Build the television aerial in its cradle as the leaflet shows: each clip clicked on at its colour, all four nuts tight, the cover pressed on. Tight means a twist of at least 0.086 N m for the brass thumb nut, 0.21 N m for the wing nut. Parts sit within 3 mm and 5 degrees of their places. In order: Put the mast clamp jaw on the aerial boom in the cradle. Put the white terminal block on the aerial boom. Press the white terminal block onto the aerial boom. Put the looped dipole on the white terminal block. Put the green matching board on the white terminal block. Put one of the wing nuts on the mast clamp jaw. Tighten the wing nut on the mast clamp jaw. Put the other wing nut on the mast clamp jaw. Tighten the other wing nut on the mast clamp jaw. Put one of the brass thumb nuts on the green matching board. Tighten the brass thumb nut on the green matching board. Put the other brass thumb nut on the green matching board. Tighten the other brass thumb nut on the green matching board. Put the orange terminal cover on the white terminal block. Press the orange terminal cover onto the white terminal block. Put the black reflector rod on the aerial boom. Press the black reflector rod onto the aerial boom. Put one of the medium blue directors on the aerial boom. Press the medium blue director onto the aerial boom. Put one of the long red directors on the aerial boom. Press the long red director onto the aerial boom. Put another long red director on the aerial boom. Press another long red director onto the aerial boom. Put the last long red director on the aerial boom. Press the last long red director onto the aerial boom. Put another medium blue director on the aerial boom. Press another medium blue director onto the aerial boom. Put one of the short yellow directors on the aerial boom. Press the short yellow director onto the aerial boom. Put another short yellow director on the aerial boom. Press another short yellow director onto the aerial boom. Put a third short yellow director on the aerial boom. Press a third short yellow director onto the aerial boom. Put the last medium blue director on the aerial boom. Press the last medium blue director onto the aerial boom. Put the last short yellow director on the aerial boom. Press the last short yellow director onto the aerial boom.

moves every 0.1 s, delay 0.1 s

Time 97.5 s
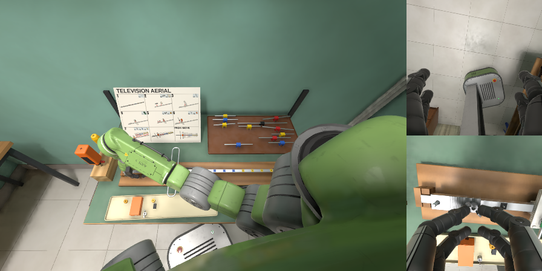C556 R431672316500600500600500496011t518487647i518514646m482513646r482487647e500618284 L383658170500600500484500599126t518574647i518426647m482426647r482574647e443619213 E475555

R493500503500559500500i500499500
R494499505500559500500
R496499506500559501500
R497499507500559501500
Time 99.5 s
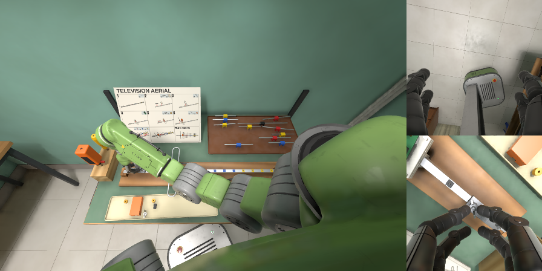C556 R428669323501600500444500417009t519487646i518512646m482513646r482487647e495621288 L383658170500600500484500599126t518574647i518426647m482426647r482574647e443619213 E475555

R499499491500441500500
R501499490500441500500
R503499490500441500500
R505499491500441500500
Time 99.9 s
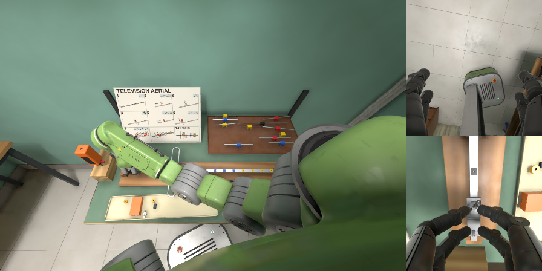C556 R427669320501600500515500401010t518487647i518513647m482513646r482487647e495620287 L383658170500600500484500599126t518574647i518426647m482426647r482574647e443619213 E475555

R506499492500441500500
R508500494500441500500
R509500495500441500500
R510501497500441500500
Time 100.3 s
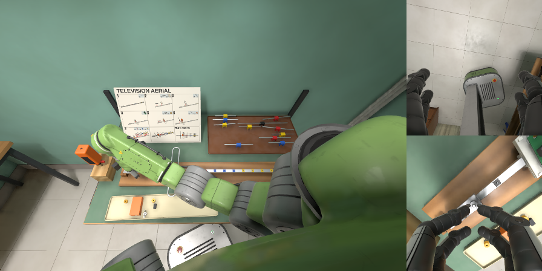C556 R430669317500600500590500457010t518487647i518513647m482513646r482487647e499618284 L383658170500600500484500599126t518574647i518426647m482426647r482574647e443619213 E475555

R510503498500445500500
R507507500500465500500
R502509500500490500500
R497506500500522500500
